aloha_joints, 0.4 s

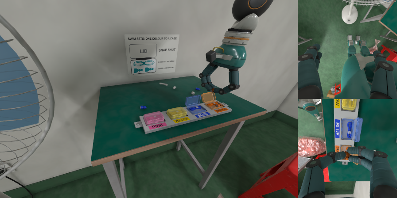R joints 93 123 -114 131 87 -53 44, 251 -459 78, 7 4 -100, 94 -33 5, 4, tips 0 -12 130, 12 8 131, -12 10 131. L joints 152 79 -109 138 -49 76 -15, 258 170 317, -1 0 -100, 0 -100 0, 126, tips 0 75 145, 12 -74 147, -12 -74 147. Torso joints 472. Base. Head -45 31. Camera 171 -64 247, 61 -61 -51, -71 -71 0
[2.657, 1.386, -1.899, 2.403, -0.863, 1.324, -0.260, 1.00, 0.000, 0.075, 0.145, 0.012, -0.074, 0.147, -0.012, -0.074, 0.147, 1.620, 2.141, -1.989, 2.288, 1.518, -0.921, 0.767, 0.03, 0.000, -0.012, 0.130, 0.012, 0.008, 0.131, -0.012, 0.010, 0.131, 0.472, 0.000, 0.000, 0.000, -0.786, 0.540]

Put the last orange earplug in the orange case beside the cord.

[2.662, 1.388, -1.897, 2.406, -0.862, 1.326, -0.257, 1.00, 0.000, 0.075, 0.145, 0.012, -0.074, 0.147, -0.012, -0.074, 0.147, 1.562, 2.126, -2.048, 2.268, 1.457, -0.828, 0.763, 0.01, 0.000, -0.011, 0.129, 0.012, 0.007, 0.130, -0.012, 0.007, 0.129, 0.472, 0.000, 0.000, 0.000, -0.785, 0.540]
